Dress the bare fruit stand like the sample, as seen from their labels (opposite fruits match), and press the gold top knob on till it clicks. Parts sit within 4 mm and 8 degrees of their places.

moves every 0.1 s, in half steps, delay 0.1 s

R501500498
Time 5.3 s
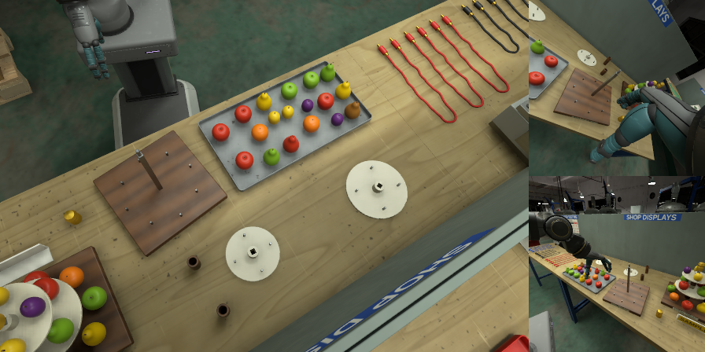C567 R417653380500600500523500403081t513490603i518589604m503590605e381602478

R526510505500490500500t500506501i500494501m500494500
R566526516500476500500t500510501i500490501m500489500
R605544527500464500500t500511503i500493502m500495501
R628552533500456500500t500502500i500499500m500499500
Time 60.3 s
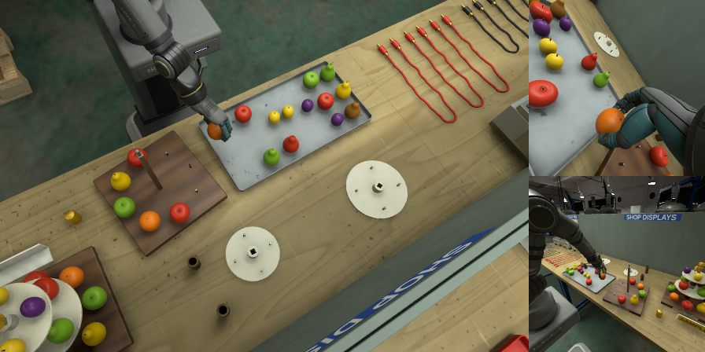C567 R475698363499600500579501438043t513511604i518566605m503566605e411596415

R357514456498484499500
R368520461500484500500
R390532469500486500500
R423536479500488500500
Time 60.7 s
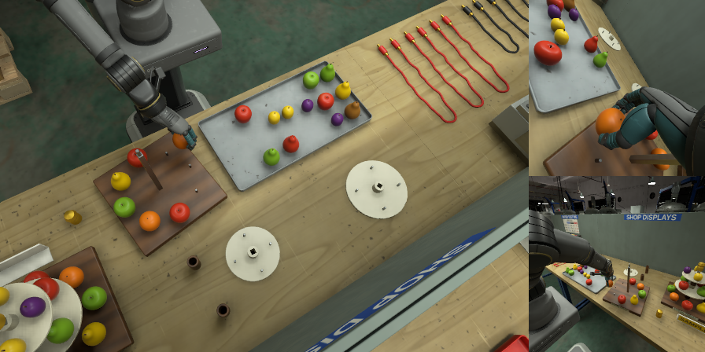C567 R452700356500600500584500446043t513511604i518566605m503566605e382610414

R458528488
hold
hold
hold
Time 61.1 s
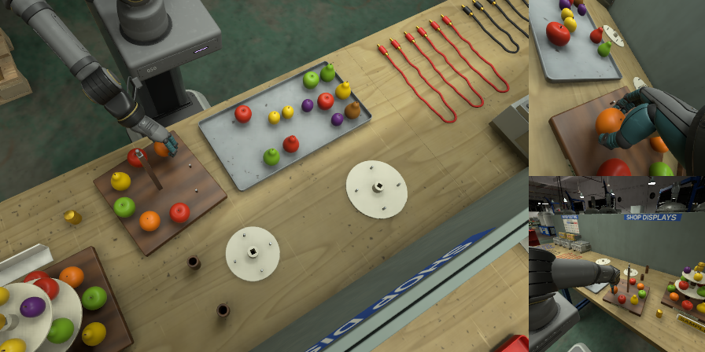C567 R442705354500600500587500451043t513511604i518566605m503566605e373620416

hold
R501504498502500501500
R502508499501500502500
R502516499
R502520499
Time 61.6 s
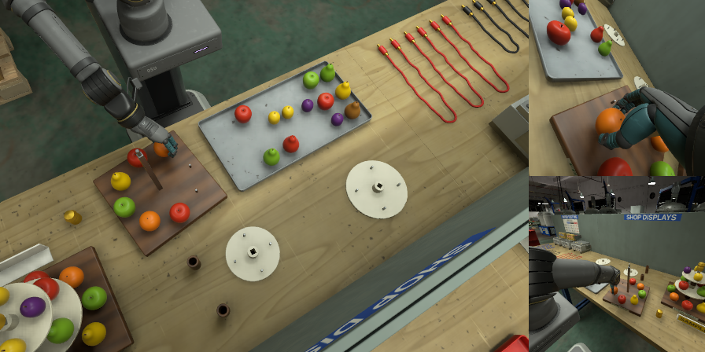C567 R442705354500600500587500451043t513511604i518566605m503566605e373620415

R501522498502500501500
R501520498
R498518499
R500514500
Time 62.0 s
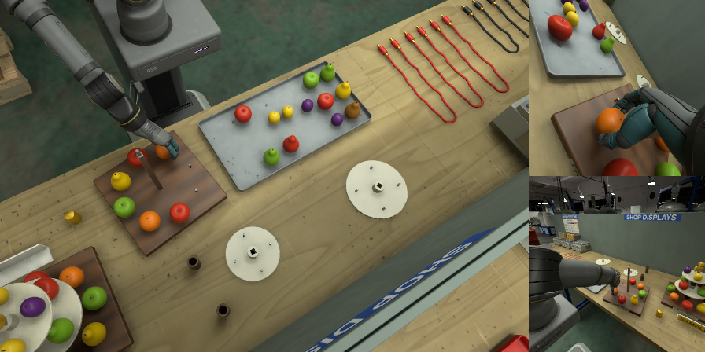C567 R443709353499600501587501451043t513511604i518566605m503566605e374621413

R500510500
hold
hold
hold
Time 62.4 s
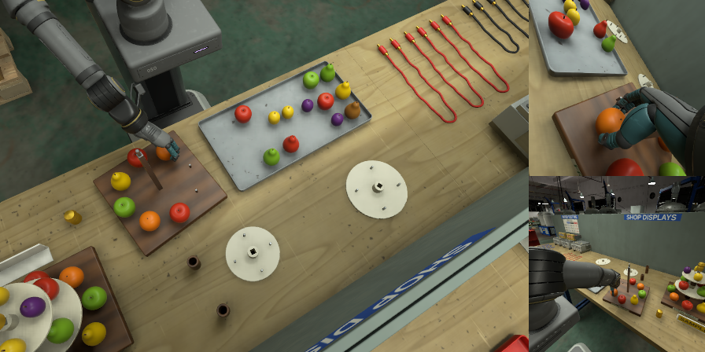C567 R443710354499600501587501451043t513511604i518566605m503566605e374621412

R498500499t500507500i500496500m501498500
Rt500501500i500500501m500500501
Rt500499500i500501500m500501500
R500500500t500498500i500501500m500501500
Rt500497500i500502499m500502499
R502494499t500497500i500502500m500503500
R504468499t500492500i500509500m500509500
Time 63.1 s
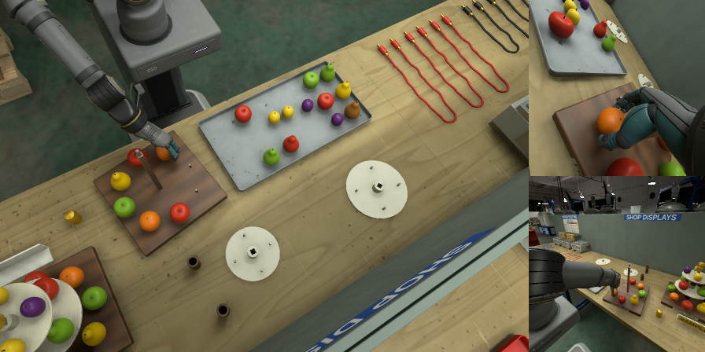C567 R442710354499600501587501451048t513508604i518569606m503568605e374621412

R514442502
R554438513500494500500t500495500
R598452527500490500500
R634474541500484500500
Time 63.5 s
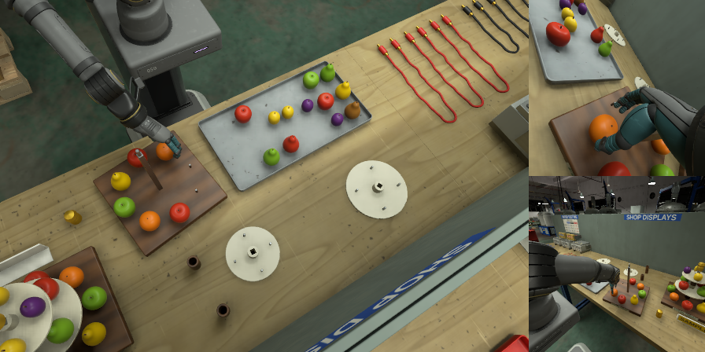C567 R445703354499600501587501451063t513501605i518577606m503577605e375618414

R648486551500482500500
R647492560501480498500
R648492566501480498500
R645494569499482498500e610466470
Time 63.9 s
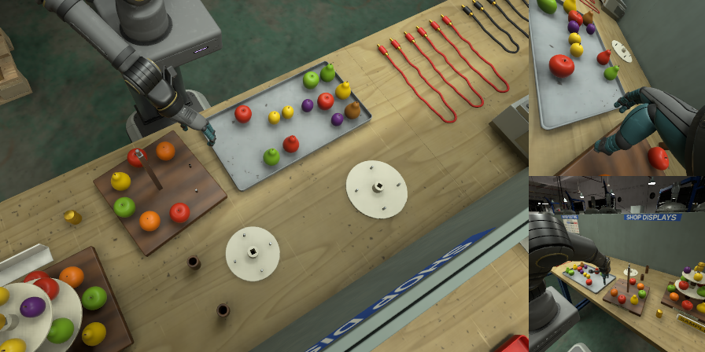C567 R468700362499600501592502460064t513501605i518578606m503577605e390609407

R642494571499482498500e616470478
R642494571499482498500e616478485
R642492571501480498500e619486491
R642492573500480500500e618494495
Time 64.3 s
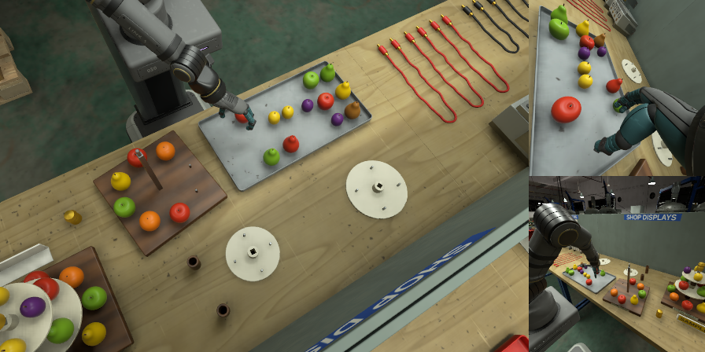C567 R492699374499600500595501470064t513501605i518578606m503577605e410604403

R642492573501480498500e613502498
R642492573499482498500e610512499
R642492573499482498500e606522498
R642492573498482499500e604532498
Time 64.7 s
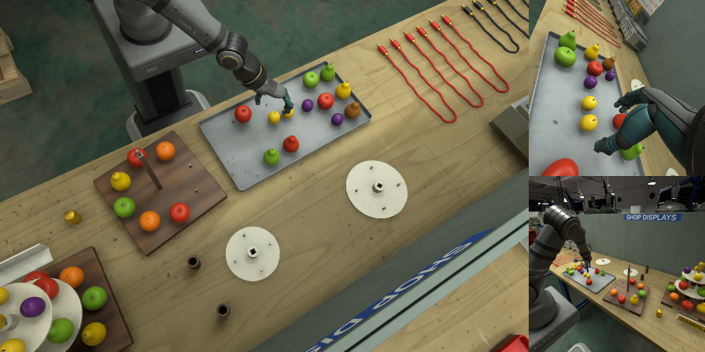C567 R516698386499600501598501481064t513501605i518578606m503577605e429604402

R642494573500480500500i499500500e602542499
R642494573501480498500e601552501
R640494572501480498500e600562505
R638494572499482498500e601570511
